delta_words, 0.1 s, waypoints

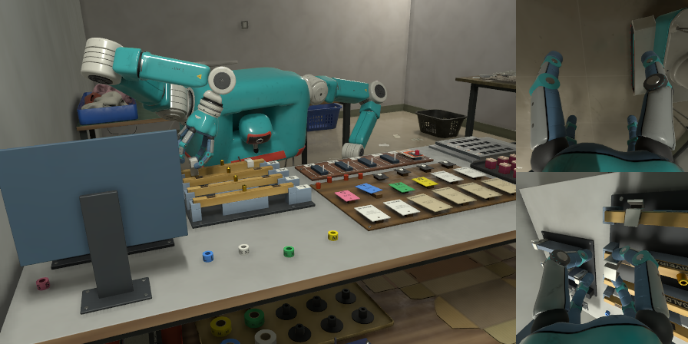R -190 315 1031, -45 88 -15, 81 33 -48, 42, tips 0 -27 123, 28 0 123, 0 28 123, -27 0 123. L 346 697 1582, 0 100 0, -46 0 -89, 126, tips 0 73 123, 73 0 123, 0 -73 123, -73 0 123. Base. Camera 1241, -1 33 94, 100 4 0

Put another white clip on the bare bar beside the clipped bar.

R right 10 down 20 tipaway 0 close 4t500500500i496500499m500496499r500500500 L right 0 tipaway 0 B500500500
